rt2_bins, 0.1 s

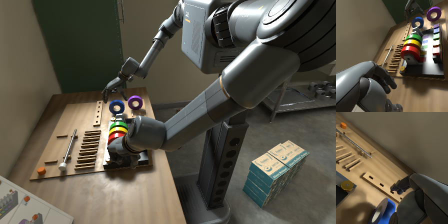R 462 -270 110, 0 1 -100, 100 -7 0, 96, tips 17 -13 122, 29 102 125, 6 107 124, -13 40 66. L 417 279 183, 0 0 -100, -66 75 0, 32, tips 17 -22 123, 26 -71 125, 6 -72 125, -13 -41 67. Base. Camera 394 718 673, -20 -80 -56, -97 23 2

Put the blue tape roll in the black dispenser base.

0 128 128 127 128 128 128 0 128 128 128 128 128 128 128 128 128 128 128 128 128 128 128 128 128 128 168 128 128 128 128 128 128 128 128 128 128 128 128 128 128 128
